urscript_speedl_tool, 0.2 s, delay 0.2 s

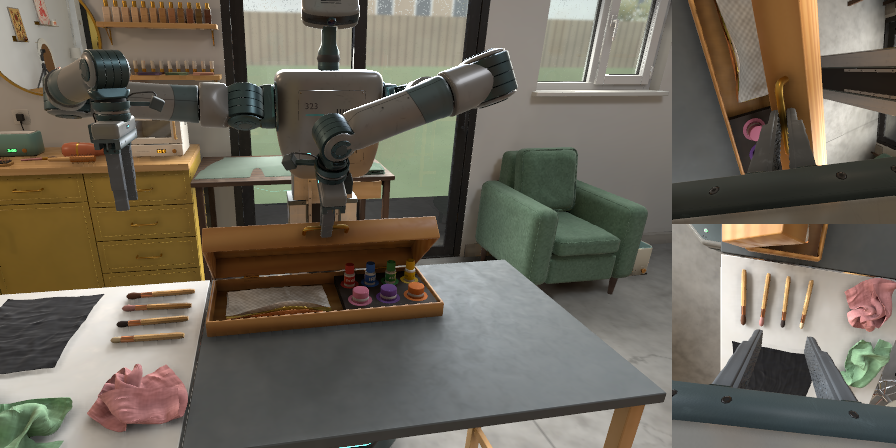R -437 292 895, 0 100 1, 17 1 -99, 58. L -19 377 952, -7 89 45, -15 -46 88, 10. Base. Camera 600, 0 36 93, 100 -1 0

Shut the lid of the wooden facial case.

speedl(in_tool([0.000, 0.000, 0.000, 0.00, 0.00, 0.00]), a=5) # right
rq_move(139) # right
speedl(in_tool([0.000, -0.040, 0.009, -0.08, 0.00, 0.00]), a=5) # left
rq_move(239) # left
set_base([0.000, 0.000, 0.00])
